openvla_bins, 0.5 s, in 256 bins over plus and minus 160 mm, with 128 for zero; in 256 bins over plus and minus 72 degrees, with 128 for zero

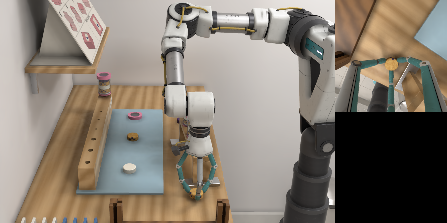R 88 245 1439, -1 90 44, -4 -44 90, 37, tips 0 -25 199, 23 13 199, -21 12 200. Base. Camera 868, 1 -90 -43

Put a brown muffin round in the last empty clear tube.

132 42 107 128 128 128 33 128 128 128 128 128 128 128 128 128 128 128 128
